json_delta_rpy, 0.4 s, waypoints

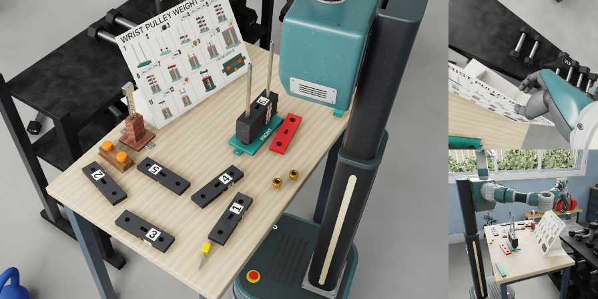R 577 -238 301, -48 14 -87, 80 -34 -49, 34, tips 15 22 125, 23 71 125, 7 71 125, -10 41 66, -21 39 60. Base. Camera -116 919 1108, 27 -61 -75, -92 -40 0

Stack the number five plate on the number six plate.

{"arm": {"position": {"x": -19.5, "y": 7.4, "z": -32.7}, "grip": 0.18, "thumb": {"thumb_x": 0.1, "thumb_y": 9.2, "thumb_z": 0.0}, "index": {"index_x": 0.0, "index_y": -8.6, "index_z": 0.1}, "middle": {"middle_x": 0.0, "middle_y": -8.7, "middle_z": 0.1}, "ring": {"ring_x": -0.1, "ring_y": 0.4, "ring_z": 0.0}, "little": {"little_x": -0.5, "little_y": -0.1, "little_z": 0.0}}, "base": {"forward": -0.7, "left": 0.9, "turn_left": 0.0}}
